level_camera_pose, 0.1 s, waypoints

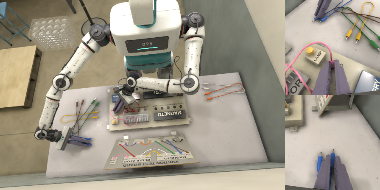R -435 998 75, 71 68 -18, -25 0 -97, 10. L -253 961 276, -53 73 -44, -64 -1 77, 10. Base. Camera 1017, -8 93 36, 100 9 0
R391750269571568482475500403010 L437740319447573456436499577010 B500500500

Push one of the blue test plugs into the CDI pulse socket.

R392750269571568482475500403000 L437742319448574458436499577021
